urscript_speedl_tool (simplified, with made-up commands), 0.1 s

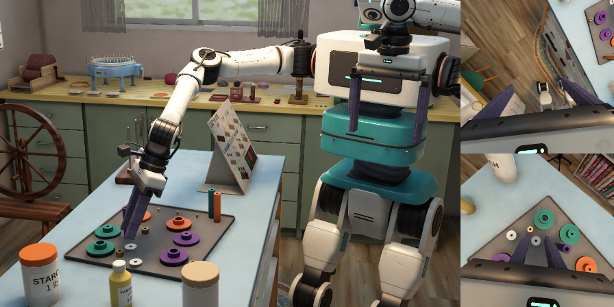R -246 607 1195, -35 93 -15, -39 0 92, 38. L 330 318 1093, 0 100 0, -81 0 59, 128. Base. Camera 1419, 0 32 95, 100 -1 0

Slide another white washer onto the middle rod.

right: speedl(in_tool([-0.027, 0.001, 0.067, 0.00, 0.00, 0.00]), a=5)
right: rq_move(179)
left: speedl(in_tool([0.000, 0.000, 0.000, 0.00, 0.00, 0.00]), a=5)
left: rq_move(0)
set_base([0.000, 0.000, 0.00])
